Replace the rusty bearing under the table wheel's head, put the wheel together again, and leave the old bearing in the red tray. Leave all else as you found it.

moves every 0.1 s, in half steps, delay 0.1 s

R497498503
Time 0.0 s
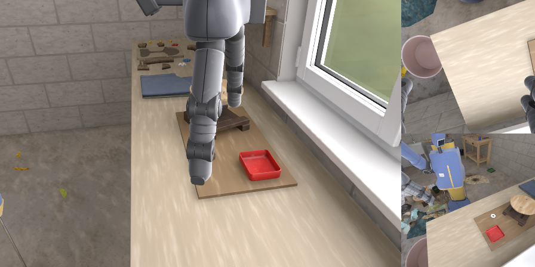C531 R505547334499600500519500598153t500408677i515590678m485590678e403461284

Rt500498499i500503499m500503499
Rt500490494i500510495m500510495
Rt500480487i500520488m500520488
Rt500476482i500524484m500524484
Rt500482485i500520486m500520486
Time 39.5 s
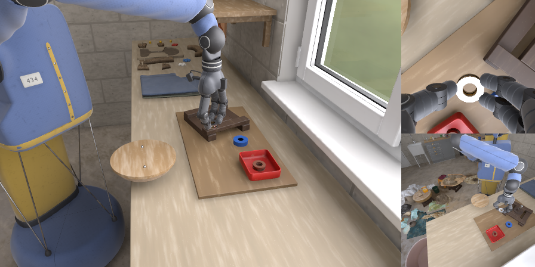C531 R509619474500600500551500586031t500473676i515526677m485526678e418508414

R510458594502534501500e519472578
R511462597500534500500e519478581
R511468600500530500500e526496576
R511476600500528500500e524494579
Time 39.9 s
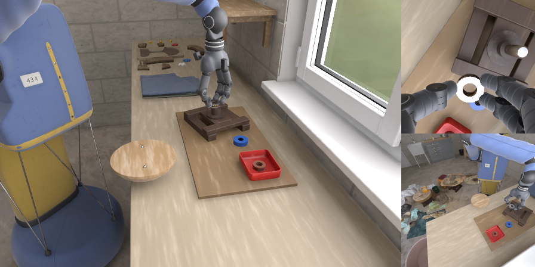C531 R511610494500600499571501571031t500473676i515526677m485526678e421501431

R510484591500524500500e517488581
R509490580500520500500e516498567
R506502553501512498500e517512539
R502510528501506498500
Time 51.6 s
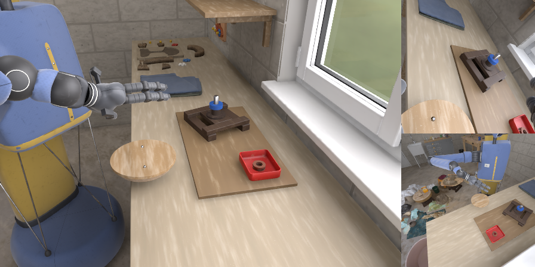C531 R451598454543547577586453480153t500402673i515596675m485597675e320561334

R443534447531528498500
R443540444531532495500
R443546444531534495500e343548527
R441558443532538494500e349532535
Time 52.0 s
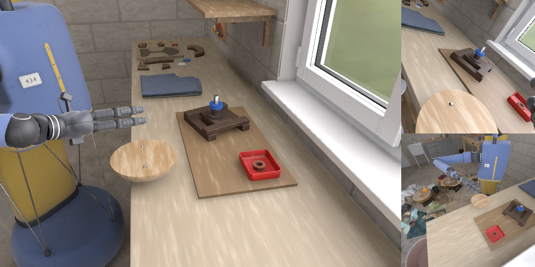C531 R439606442562528574577459451153t500402673i515596675m485597675e288576335

R442570441534540492500e361526540
R451580446534540492500
R465588456531538492500
R481594470526536491500
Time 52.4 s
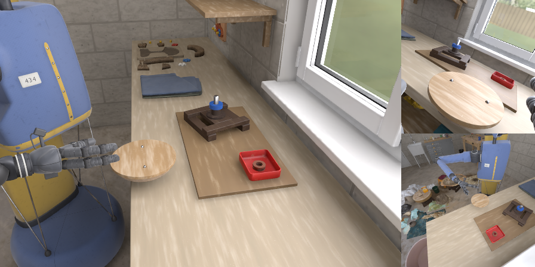C531 R428620429582508557556472422153t500402673i515596675m485597675e260583343

R499600483524534491500
R511594496521528492500
R517570507515520495500
R515542510508512497500
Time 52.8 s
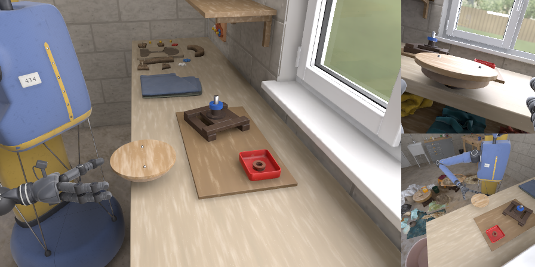C531 R429640424593495536535484408153t500402673i515596675m485597675e264593342

R509516508
hold
R502496504
hold
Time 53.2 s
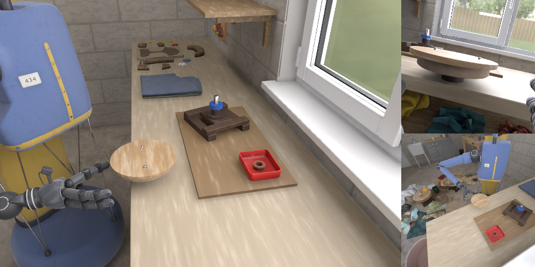C531 R430644425594493533532486406153t500402673i515596675m485597675e269600341

hold
hold
R502496504
R502494504
hold
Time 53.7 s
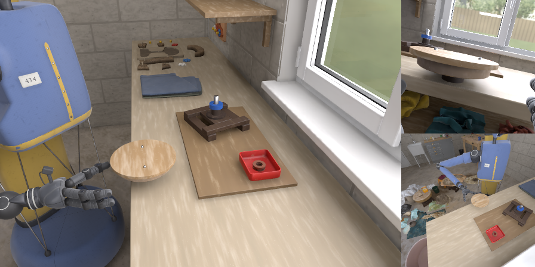C531 R430644425594493533532486406153t500402673i515596675m485597675e270600341

hold
R500498503
R503498503
R522496508
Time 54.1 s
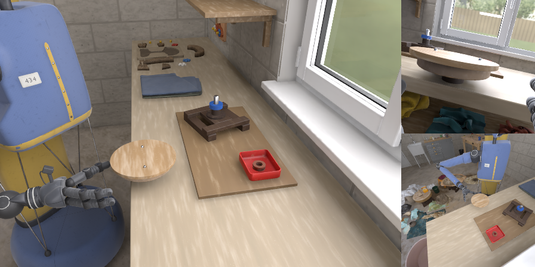C531 R431644425594493533532486406153t500402673i515596675m485597675e270600341

R544496517e550518491
R560496523500502500500e567524487
R564496524e572528491
R565496525e569526491
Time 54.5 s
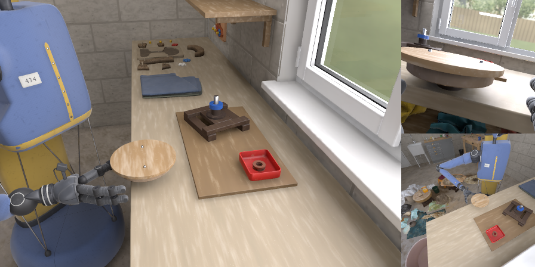C531 R439643428594493533532486406153t500402673i515596675m485597675e280603339

R564496524e569524494
R558498522
R551498521
R541496517
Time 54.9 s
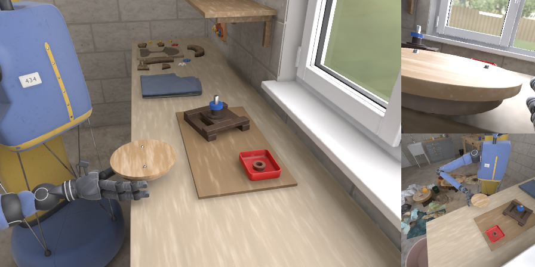C531 R454643433594493533531486406153t500402673i515596675m485597675e296609338

R531496514
R515496508
R505498504
hold
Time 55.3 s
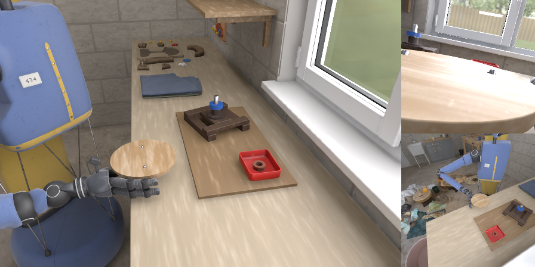C531 R460643435594493532531486406153t500402673i515596675m485597675e303612338

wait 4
R497498503
hold
hold
hold
Rt500509503i500494503m500490503
Rt500513503i500490503m500486503
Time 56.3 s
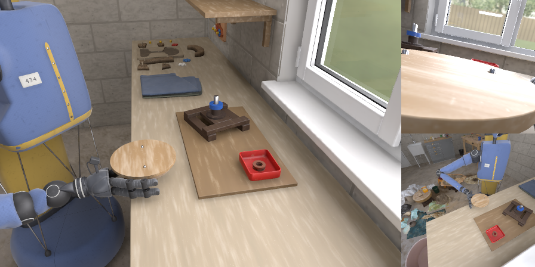C531 R460643435594493532531486406153t500402673i515596675m485597675e303612338

Rt500511503i500490503
Rt500504502i500490502m500490501
Rt500497500i500486500m500487500
Rt500500501i500487500m500488500
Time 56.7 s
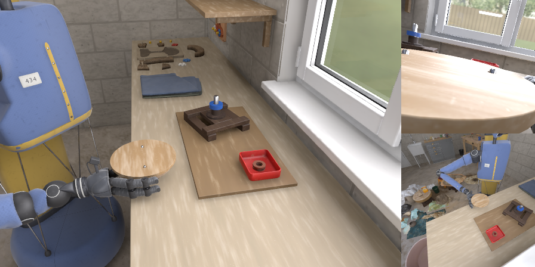C531 R460643435594493532531486406148t500413676i515586678m485582678e303612338

Rt500509500i500489500m500489500
Rt500512500i500501500m500489500
Rt500511499m500495500
Rt500509499m500495500
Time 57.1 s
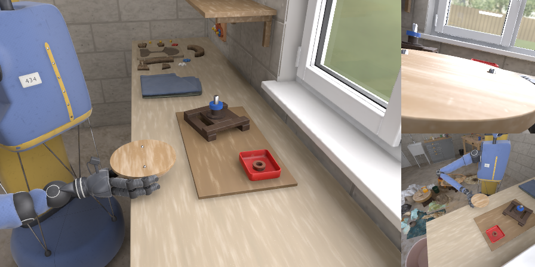C531 R460643435594493532531486406130t500420677i515576677m485568678e303612338

Rt500509500m500497500
Rt500509500
Rt500509500
Rt500498500i500496501m500498500
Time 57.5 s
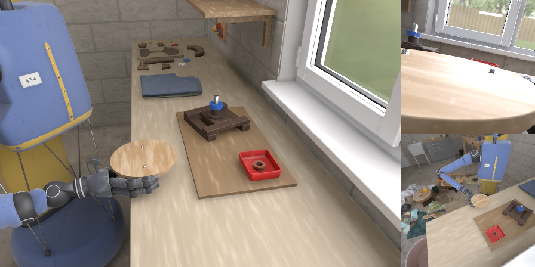C531 R460643435594493532531486406118t500430677i515578678m485563678e303612338

Rt500500501i500493501m500496500
Rt500503502i500491502m500494501
Rt500506501i500493501m500495500
Rt500509501i500491501m500494500
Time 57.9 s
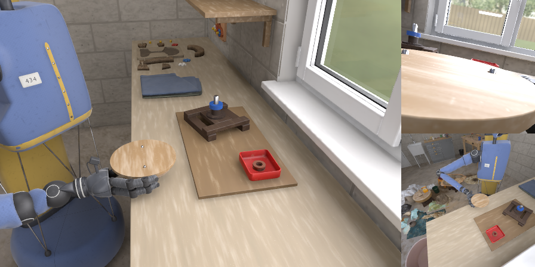C531 R460643435594493532531486406116t500430677i515576678m485559678e303612338

hold
Rt500508500i500490501m500496500
Ri500488501
Ri500488502m500498500
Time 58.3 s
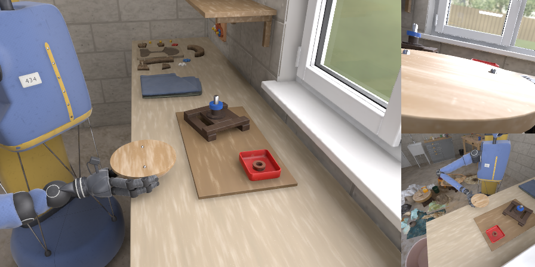C531 R460643435594493532531486406112t500432677i515577677m485554678e303612338

Ri500487502
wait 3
R499494502
R499488502
R497480503
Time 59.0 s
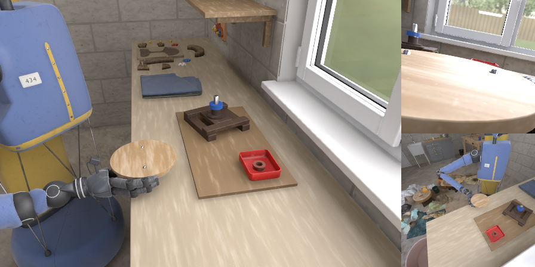C531 R460643435594493532531486406110t500433677i515578677m485552678e303612338

R499470504
R502460507e501480496
R508456512
R519452524503496500500
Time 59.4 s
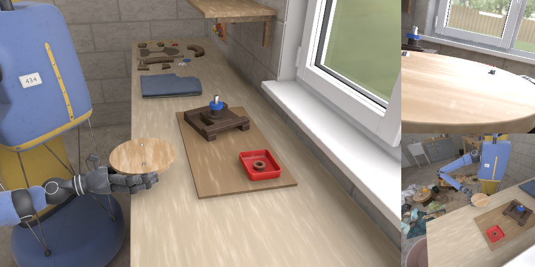C531 R460639435594493532531485406111t500432677i515577677m485552678e303610338

R532448542504494501500
R545448555e565498499
R550452565503494503500e578498502
R551454569503492503500e581498505
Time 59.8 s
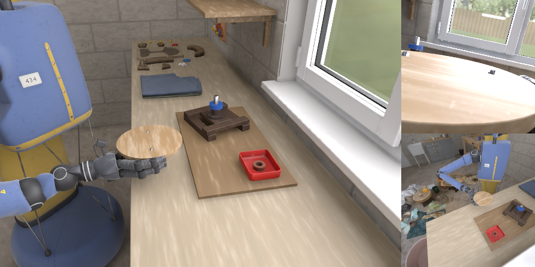C531 R466631443593492535534485407111t500431676i515577677m485552678e312609337

R553456570503492503500e584498507
R554458572503492503500e589498511
R554462572503492503500e590492513
R556460570502492501500e590488515
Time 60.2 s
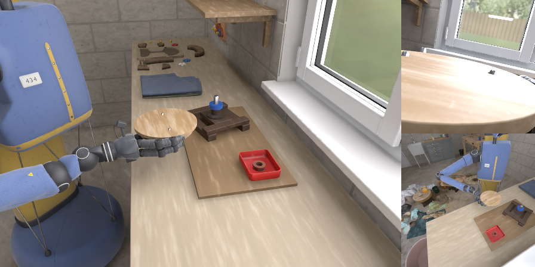C531 R478623458591493541539486409111t500431676i515576677m485552678e332610339

R554462572503490503500e589486520
R554462572503490503500e587486523
R554466572503492503500e587486526
R556464570502492501500e587482528
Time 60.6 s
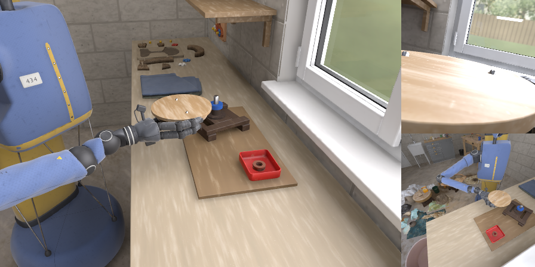C531 R489617472589493546545486412111t500431676i515576677m485552678e352608344

R556466573502492501500e586480530
R556466573503492503500e583486536
R556468573503492503500e580482536
R554470572503492503500e578484539
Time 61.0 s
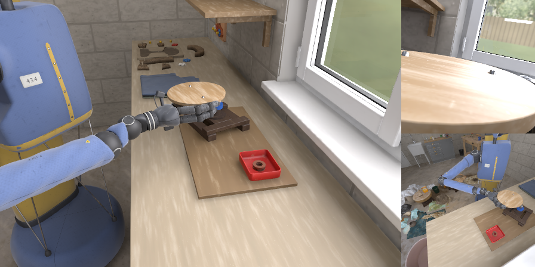C531 R501611487585492551550485415111t500431676i515576677m485552678e372606351

R554472572503492503500e575486542
R550476565e568488541
R540480554502496501500e553494536
R528488541e537500527
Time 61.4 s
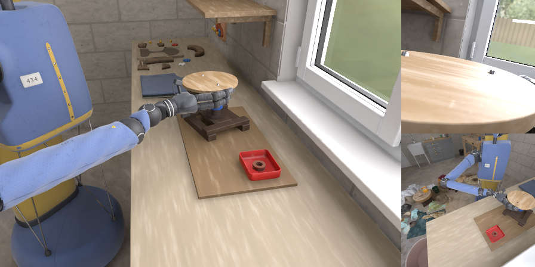C531 R515606504582492556555486418111t500431676i515576677m485552678e389603360

R517498523e521502516
R506504511502500504500e508504507
Re500500500
hold
